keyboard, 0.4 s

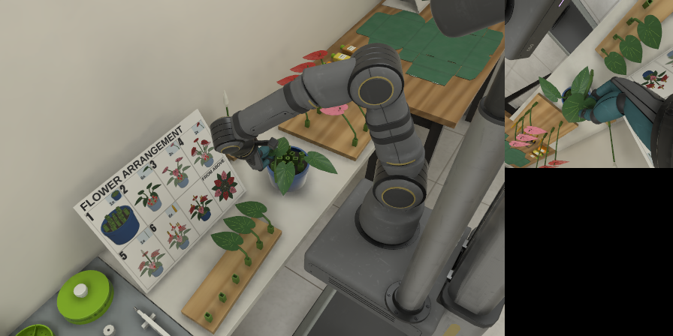R 3 727 724, 57 31 76, -21 95 -24, 0, tips 12 32 104, 18 41 105, 4 43 105. Base. Camera 980, -5 74 67, 100 7 0

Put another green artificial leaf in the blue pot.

> d62 f13 w85 k1 e29 l2
